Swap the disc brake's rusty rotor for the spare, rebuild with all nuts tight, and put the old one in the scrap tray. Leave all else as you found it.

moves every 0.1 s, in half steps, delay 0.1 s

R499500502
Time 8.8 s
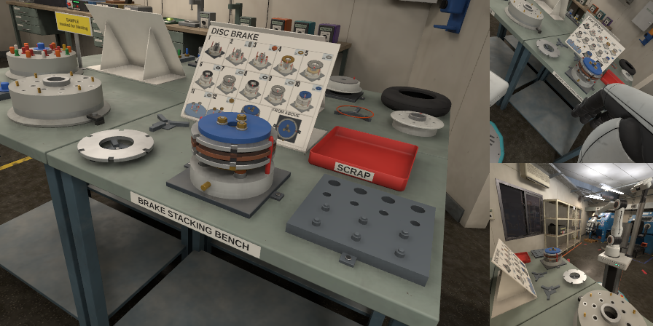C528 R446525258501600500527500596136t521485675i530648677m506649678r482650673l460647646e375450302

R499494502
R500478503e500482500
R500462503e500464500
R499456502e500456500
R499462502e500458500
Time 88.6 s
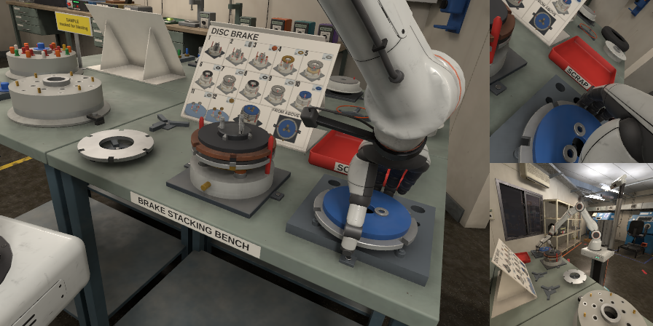C528 R561586371501600499541500591136t525474668i530666664m505662670r481661666l460657639e474456320

Rt505490495i499509492m500509493r500509492l500510491
Rt502488493m500510492r501509493
Rt497491494i500506496m501507494l500506495
Rt493497497i500500501m501501499r501503498l500502499
Rt496498499i500498503
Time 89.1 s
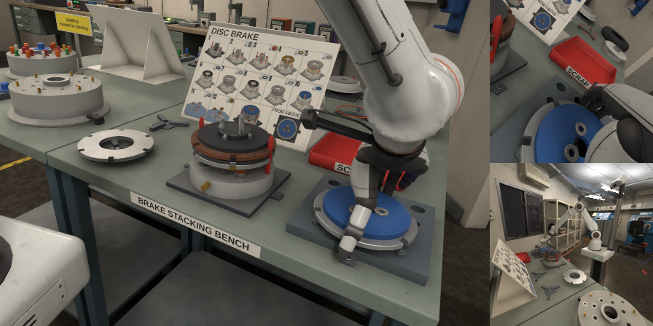C528 R561587371501600500541500591136t525465663i530675657m506673661r482671658l459668630e474457320

R497496500i500496504
R497492500
R498488499
R498482499
R498474499
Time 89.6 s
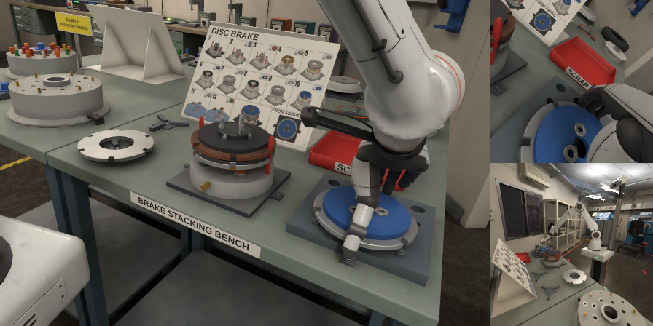C528 R560585371501600500541500591136t521462662i530671661m506671662r482672657l460666631e473456320

R498464499
R498450499
R495428504
R490404507500502500500
R476388515500506500500
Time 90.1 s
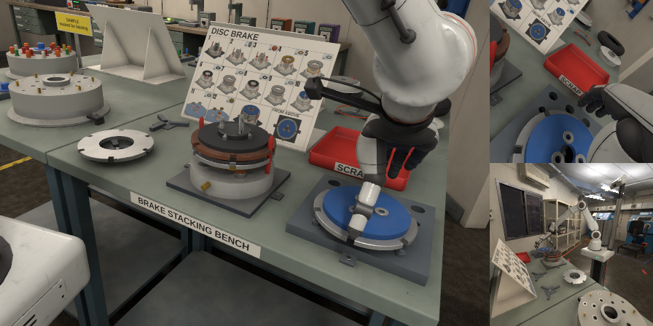C528 R560571371501600500541500591136t521462662i530671661m506671662r482672657l460666631e465450318

R458386526500510500500
R433404543499516502500
R408442561499522502500
R397476568502524501500
R405492561502522501500
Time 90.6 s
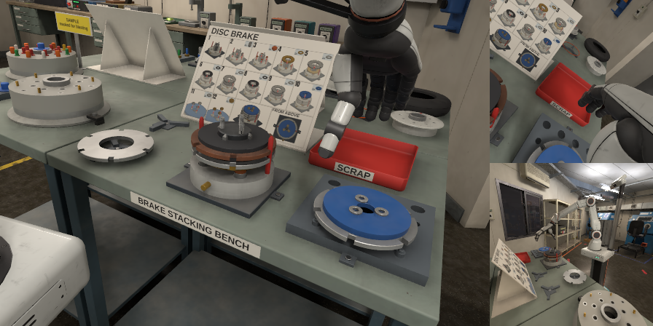C528 R543549382501600500555499584136t521462662i530671661m506671662r482672657l460666631e440442316

R414496556502522501500
R424498553500520500500
R434498546500516500500
R439496542502514501500
R439498539502514501500
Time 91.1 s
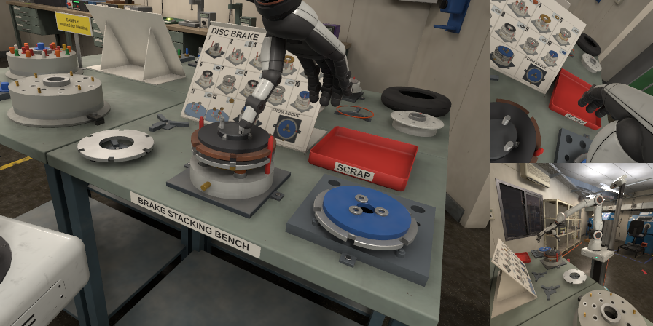C528 R522548397502600500570499572136t521462662i530671661m506671662r482672657l460666631e428440312

R439502539500514503500
R439504539502514501500
R440506538502514501500
R447512535502514501500
R457518531500512500500
